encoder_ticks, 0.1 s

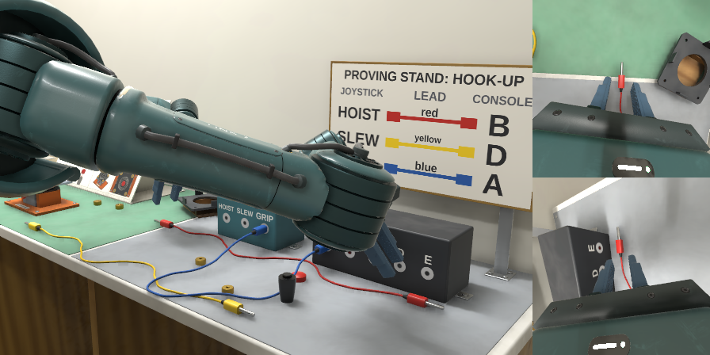R joints 63 45 -71 90 -141 86 131, 577 -330 75, 39 -37 -84, -92 -12 -38, 27. L joints 84 22 -98 60 -111 90 120, 600 249 76, 6 40 -91, 99 -16 0, 36. Torso joints 388. Base. Camera -187 -717 406, 74 63 -23, 65 -76 0
2765,2566,1235,3070,442,3029,3536,27,3002,2302,929,2727,790,3073,3418,36,388,0,0,2048

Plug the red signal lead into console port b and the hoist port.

2759,2560,1233,3049,437,3012,3529,27,2993,2295,927,2711,787,3062,3414,36,387,0,0,2048
